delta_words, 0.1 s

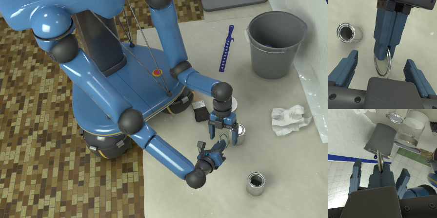R 92 1334 809, 50 30 81, -79 54 28, 5. L 102 1330 832, 1 94 -35, -87 18 46, 88. Camera 1576, -9 80 60, 99 11 0

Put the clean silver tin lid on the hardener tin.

R right 0 tipnear 12 ccw 7 tipright 20 close 5 L right 0
